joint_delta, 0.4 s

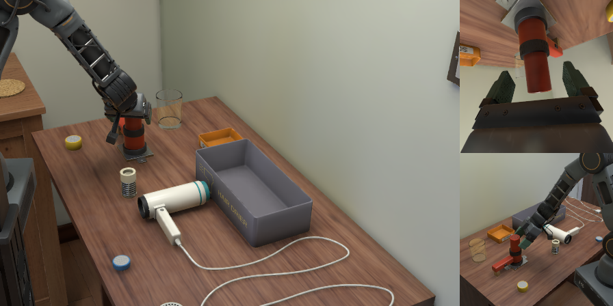R joints 67 21 128 82 34 51, 322 -343 129, 65 -11 -75, 18 98 1, 87. Torso joints 522. Base. Camera -1198 -422 919, 85 -11 -51, -11 -99 3

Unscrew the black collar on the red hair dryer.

R486576487608491385482 B500500500
